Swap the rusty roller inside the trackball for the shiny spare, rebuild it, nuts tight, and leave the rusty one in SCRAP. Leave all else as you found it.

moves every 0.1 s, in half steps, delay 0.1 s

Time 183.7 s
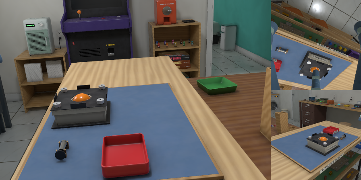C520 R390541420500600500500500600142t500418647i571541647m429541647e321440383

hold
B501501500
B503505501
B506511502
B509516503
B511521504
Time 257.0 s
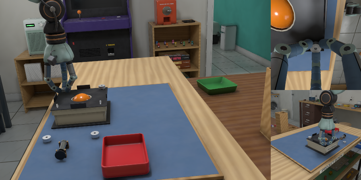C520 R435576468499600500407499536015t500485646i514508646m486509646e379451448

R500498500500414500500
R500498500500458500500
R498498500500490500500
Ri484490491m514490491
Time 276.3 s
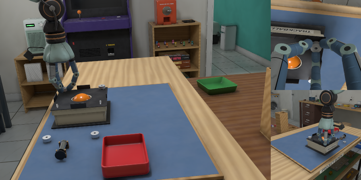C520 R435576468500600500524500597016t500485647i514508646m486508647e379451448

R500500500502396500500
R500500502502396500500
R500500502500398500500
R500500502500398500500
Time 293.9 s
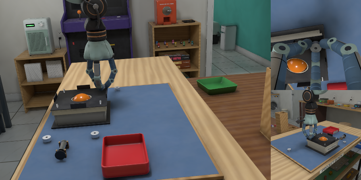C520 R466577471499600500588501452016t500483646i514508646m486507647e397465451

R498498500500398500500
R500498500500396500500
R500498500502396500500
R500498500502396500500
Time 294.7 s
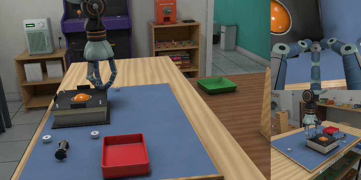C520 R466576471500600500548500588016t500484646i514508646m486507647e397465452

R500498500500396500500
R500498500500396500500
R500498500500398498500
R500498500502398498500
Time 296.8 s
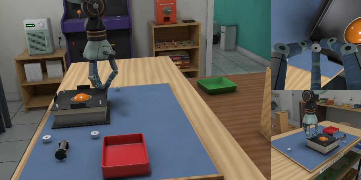C520 R466576471499600500400499495017t500484646i515508646m487508647e397465452

R500498500500584500500t500497500i503501500m497501500
R500500500500598500500
R500500500500602500500t500498500
R500500500500602502500m498501500
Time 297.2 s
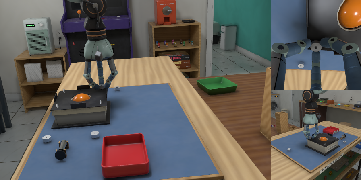C520 R466576471500600500411499546022t500481646i517509647m484509647e397465452

R498500500500604502500t500499500i500501500
R500502500498604502500
R500500500498604500500i500501500
R500500500500604500500
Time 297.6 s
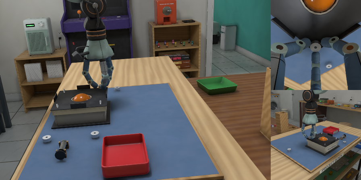C520 R466576471499600500469499595024t500480646i518510647m482510647e397465452

R500500500500602500500
R500500500500602502500
R500500500500604502500
R500500500500604502500
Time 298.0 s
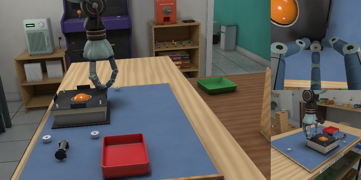C520 R466576471499600500545500589025t500480646i518510647m482510647e397465452

R500500500500602500500
R500500500498602500500
R500500500500602502500
R500500500500602500500
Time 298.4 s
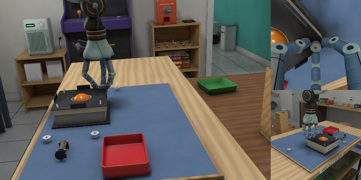C520 R466576471499600500595501531025t500480646i518510647m482510647e397465452

R500500500500602500500
R500500500500602500500
R500500500500602502500
R500500500500604502500
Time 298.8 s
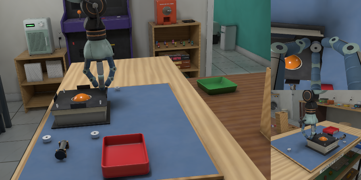C520 R466576471500600500590501456025t500480646i518510647m482510647e397465452

R500500500498602500500
R500500500498602500500
R500500500500596500500
R500500500500560500500
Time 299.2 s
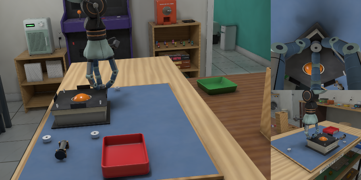C520 R466576471499600500533500405025t500480646i518510647m482510647e397465452

R500500500500522500500
hold
hold
hold
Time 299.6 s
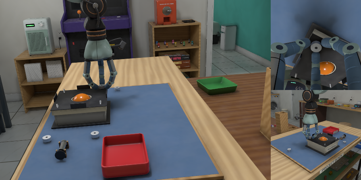C520 R466576471499600500506500400025t500480646i518510647m482510647e397465452

hold
hold
R500502500
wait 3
Rt500504501i495497500m505497500
hold
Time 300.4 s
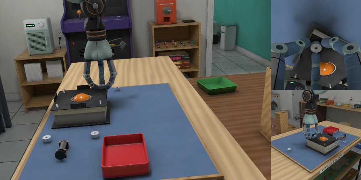C520 R466576471499600500506500400025t500480646i518510647m482510647e397465452

Rt500505500i495497500m506497500
Rt500506499i499500499m502499499
Rt500504498i495497497m505497497
Rt500506497i491495495m509495495
Rt500509495i487492493m513492492
Rm513492493
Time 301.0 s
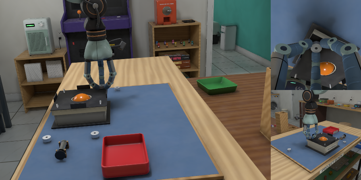C520 R466576471499600500506500400017t500484647i515508647m486508647e397465452

R500498500500476500500i487494494
R500498500500436500500m513493494
R500498500500406500500i488494494
R498498500500398500500
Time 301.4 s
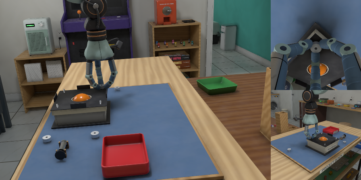C520 R466576471499600500537500407016t500485646i514508646m485507647e397465452

R500498500502396500500
R500498500502396500500
R500498500502398498500
R500498500500396498500
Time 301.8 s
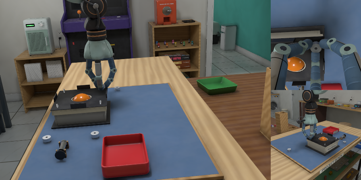C520 R466576471499600500592501461016t500485646i513508646m485507647e397465452

R500498500500396500500
R500498500500396500500
R500498500502396500500
R500498500502396500500m514495493
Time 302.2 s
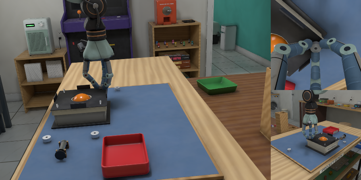C520 R466576471499600500593501537016t500484646i513508646m485507647e397465452

R502498500500396498500
R502498500500398498500
R500498500500398500500
R500498500500396500500
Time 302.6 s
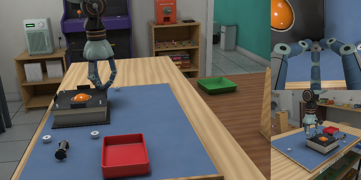C520 R466576471499600500540500592016t500484647i514508646m486508647e397465452

R500498502500396500500
R500498502502396498500
R500498502502398498500
R500498502500396500500
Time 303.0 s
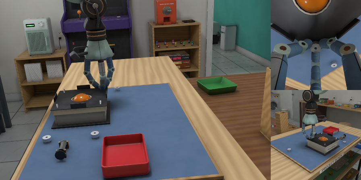C520 R466576471500600501463499593016t500484647i514508646m486508647e397465452

R500498502500396500500
R500498502500396500500
R500498502500396498500
R500498502502396498500
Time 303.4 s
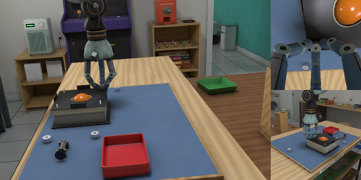C520 R466576471499600500408499539016t500484646i514508647m486508647e397465452

R498498502502420500500
R498498500500462500500
hold
hold
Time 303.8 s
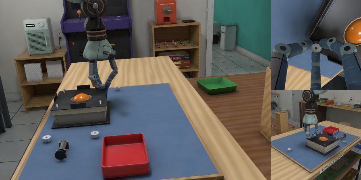C520 R466576471499600500400499494016t500484646i514508647m486508647e397465452

R500498502500504500500t500507497i491496496m510495495
R500498502500512500500t500502499i497499499m504498499
R498498500500546500500t500499500i501500500m499500500
R498498500500584500500t500497500i502501500m497501500
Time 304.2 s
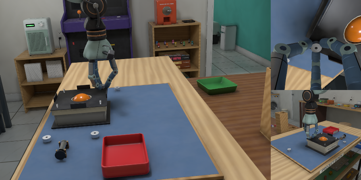C520 R466576471500600500400500502017t500484647i516508647m486509647e397465452

R500500500500600502500t500496500i503503500m496502500
R500500500500602502500
R500500500500604500500m498501500
R500500500500604500500
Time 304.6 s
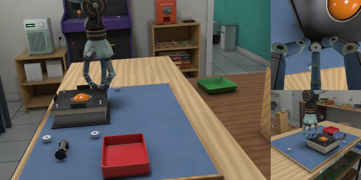C520 R466576471499600500428499570025t500480647i518510647m482510647e397465452

R500500500500602502500i500500499
R500500500498604502500m500500499
R500500500498602502500
R500500500500604500500
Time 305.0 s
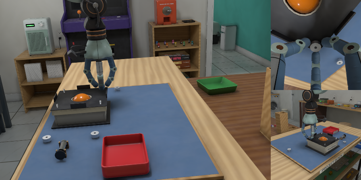C520 R466576471499600500498500600026t500479647i518510646m482510647e397465452

R500500500500604500500
R500500500500604500500
R500500500500604502500
R500500500500602502500
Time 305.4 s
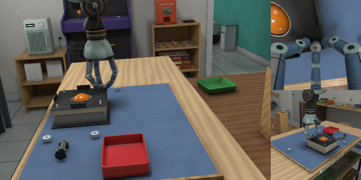C520 R466576471500600500569500572026t500479647i519510646m482510646e397465452

R500500500500604500500
R500500500500604500500
R500500500500604502500
R500500500498602502500
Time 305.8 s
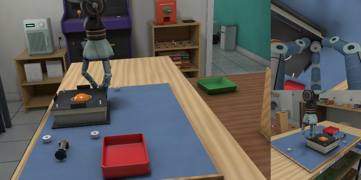C520 R466576471499600501600501502026t500479647i519510646m482510646e397465452

R500500500498602500500
R500500500500602500500
R500500500500602500500
R500500500500602500500
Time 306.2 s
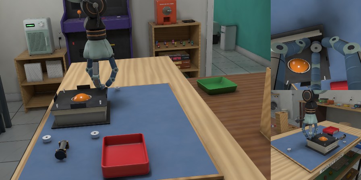C520 R466576471499600500573501431026t500479647i519510646m482510646e397465452

R500500500500604500500
R500500500500596500500
R500500500500558500500
R500500500500520500500
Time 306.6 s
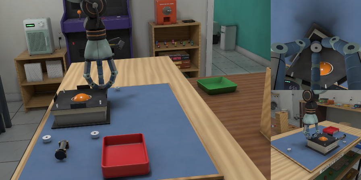C520 R466576471500600500510500400026t500479647i519510646m482510646e397465452

hold
hold
Rt500505500i496498500m504498500
hold
Rt500505500i496498500m504498500
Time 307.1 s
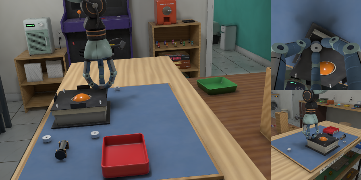C520 R466576471500600500506500400022t500482647i517509646m484510647e397465452

Rt500501500i496498500m504497500
Rt500503499i497499499m503498499
Rt500506497i493496496m507496496
Rt500510495i490494494m511494493
Ri490494494
R500500500500494500500i490495495
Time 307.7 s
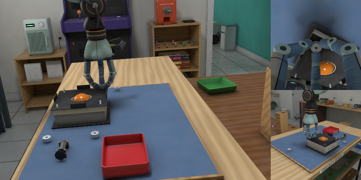C520 R466576471500600500506500400016t500484646i514508646m486508646e397465452

R500500500500458500500
R500498500500418500500m510494495
R500498498500400500500
R500500498500396500500
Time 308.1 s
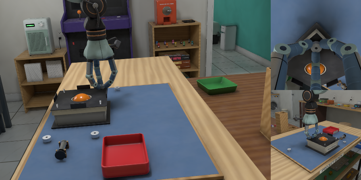C520 R466576471499600500546501411016t500485646i514508646m486508646e397465452

R500500498500396500500
R500500500500396500500
R500500500502396500500
R502500500502396498500
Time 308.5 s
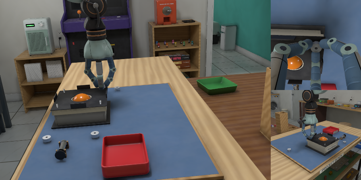C520 R466576471499600500595501470016t500485646i514508646m485508646e397465452

R502500500500396498500
R502498500500396500500
R502500500500398500500
R502500500502398498500i492494495m511496494
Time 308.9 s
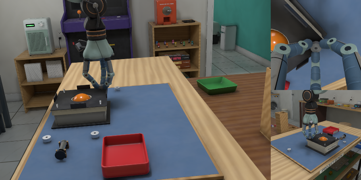C520 R466576471499600500589501546016t500484646i514508646m485507646e397465452

R500500500502396498500
R502500500500394500500
R502500502500396500500
R500500502500398498500
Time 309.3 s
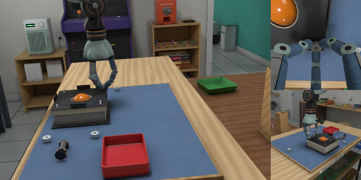C520 R466576471499600500530500595016t500484646i515507646m486508646e397465451

R500498500500396498500
R500500502500396500500
R500500502500396500500
R500498500502396500500i490496495m510494495
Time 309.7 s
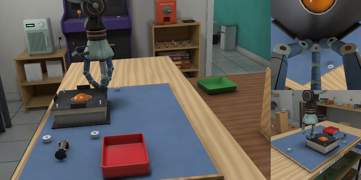C520 R466576471499600500454500589016t500484646i515507646m486508645e397465452

R500500500502396500500
R498500500500398498500
R498500500500396498500
R500498500500402500500
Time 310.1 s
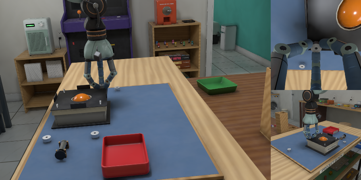C520 R466576471500600500405500531016t500485646i514507646m486508646e397465452

R500496500500440500500
R498494500500478500500
R498492500
R500492500
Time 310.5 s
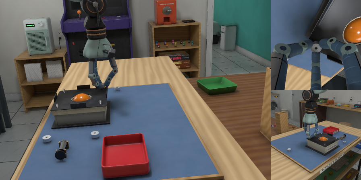C520 R466575471499600500400499494016t500485646i514508646m486508646e397465452

hold
hold
hold
R501482504500522500500
